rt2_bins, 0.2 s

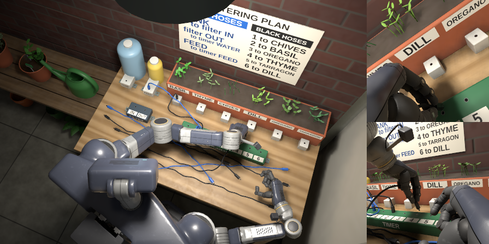R 448 -276 962, 2 85 -53, 87 25 43, 26, tips 16 19 107, 16 75 107, 6 44 74, -10 40 66, -21 39 59. L 568 -114 944, -1 -11 -99, -96 -27 4, 0, tips 15 -39 124, 23 -54 125, 6 -52 124, -10 -41 61, -21 -40 55. Base. Camera -33 -275 2372, 33 27 -91, 61 -79 -2

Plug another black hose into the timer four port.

0 128 128 128 128 128 128 185 128 128 128 128 128 128 128 128 128 128 128 128 128 128 128 128 128 128 128 128 128 255 128 128 128 128 128 128 128 128 128 128 128 128 128 128 128 128 128 128
